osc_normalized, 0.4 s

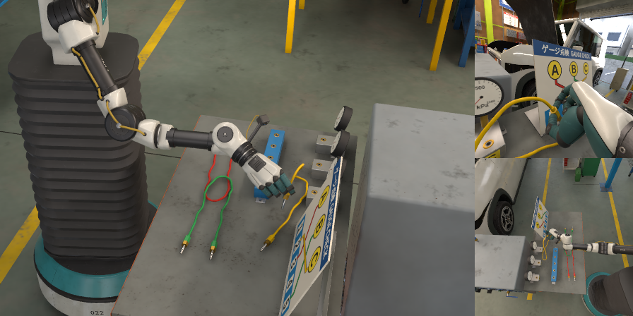R 630 -552 107, 63 -13 -77, 33 -85 41, 3, tips 18 34 106, 19 58 107, 6 45 62, -10 43 56, -22 42 51. Base. Camera 468 -1872 1214, 1 80 -60, 100 1 3

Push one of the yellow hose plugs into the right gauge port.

[0.277, 0.317, -0.032, 0.318, -0.289, -0.111, 1.00, 0.000, 0.000, 0.000, 0.000, 0.000, 0.000, 0.000, 0.000, 0.000, 0.000, 0.000, 0.000, 0.000, 0.000, 0.000, 0.000, 0.000, 0.000]
